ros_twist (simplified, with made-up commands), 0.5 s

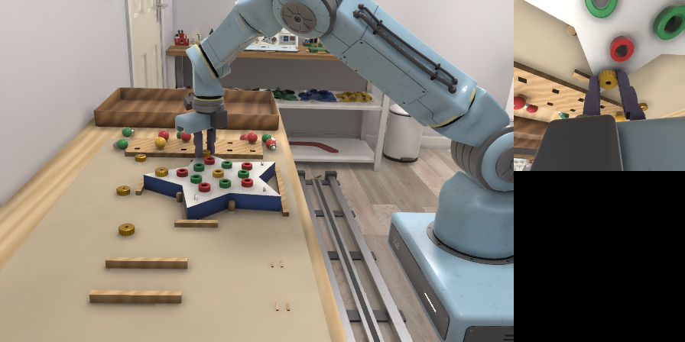R 564 -249 824, 0 0 -100, 70 71 0, 23. Base. Camera 497 737 1181, -4 -92 -38, -100 3 3

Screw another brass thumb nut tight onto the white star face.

twist: {linear: {x: -0.004, y: 0.006, z: 0.000}, angular: {x: -0.01, y: -0.01, z: -0.62}}
gripper: {position: 0.000}
cmd_vel: {linear: {x: 0.000, y: 0.000}, angular: {z: 0.000}}
